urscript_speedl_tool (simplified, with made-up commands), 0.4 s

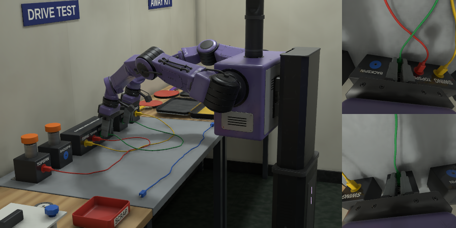R -214 573 2064, -23 97 9, -35 1 -94, 14. L -286 574 1874, -22 97 8, -36 -1 -93, 14. Base. Camera 622, -1 26 97, 100 3 0

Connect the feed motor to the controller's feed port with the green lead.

right: speedl(in_tool([-0.004, 0.000, 0.003, -0.01, 0.00, 0.02]), a=5)
right: rq_move(255)
left: speedl(in_tool([-0.002, -0.001, 0.000, 0.00, 0.00, 0.00]), a=5)
left: rq_move(255)
set_base([0.000, 0.000, 0.000])
